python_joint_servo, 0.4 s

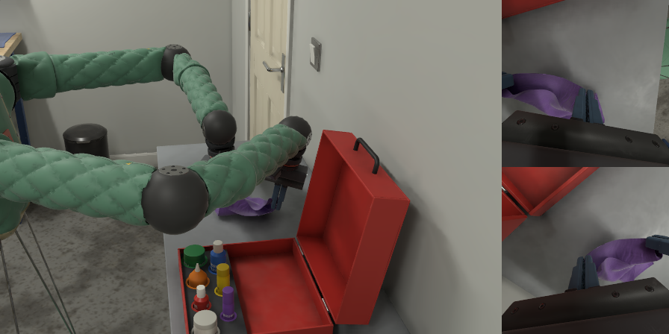R joints 93 35 -98 91 -78 85 -13, 819 -118 81, -16 7 -98, -91 37 18, 2. L joints 88 25 -93 108 83 -85 -29, 691 -65 77, 6 -3 -100, -91 40 -7, 2. Torso joints 607. Base. Camera 532 -1376 831, 15 88 -45, 99 -17 1
right.servo_j([1.620, 0.611, -1.718, 1.597, -1.368, 1.479, -0.223])
right.gripper.move(0.002)
left.servo_j([1.542, 0.428, -1.624, 1.893, 1.456, -1.483, -0.514])
left.gripper.move(0.002)
torso.move(0.607)
base.move(0.000, 0.000, 0.000)

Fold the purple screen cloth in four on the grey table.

right.servo_j([1.664, 0.624, -1.688, 1.630, -1.314, 1.501, -0.009])
right.gripper.move(0.006)
left.servo_j([1.588, 0.510, -1.576, 1.960, 1.485, -1.483, -0.697])
left.gripper.move(0.003)
